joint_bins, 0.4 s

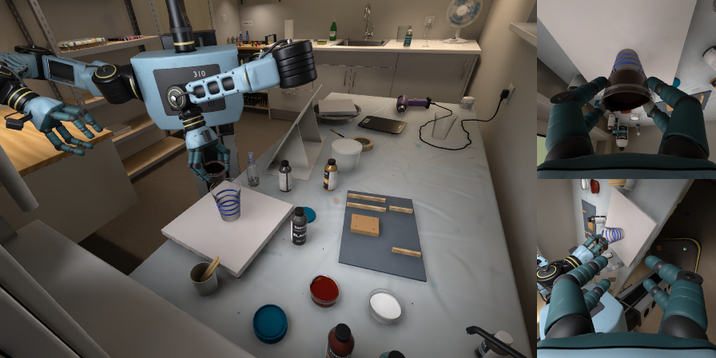R joints 64 120 -53 135 -31 70 -68, 297 -259 335, 12 69 -71, -12 -70 -70, 48, tips 18 -32 131, 19 32 131, -19 32 131, -19 -32 131. L joints 104 15 -101 130 86 -94 61, 310 43 199, 28 22 -93, -60 80 0, 49, tips 19 33 131, 19 -32 131, -19 -32 131, -19 32 131. Torso joints 677. Base. Camera 961 136 602, -82 8 -57, 14 99 -6

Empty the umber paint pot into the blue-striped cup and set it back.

128 128 128 128 128 128 128 109 128 128 128 128 128 128 128 128 128 128 128 128 113 165 147 124 154 149 89 77 128 128 128 128 128 128 128 128 128 128 128 128 128 128 128 128
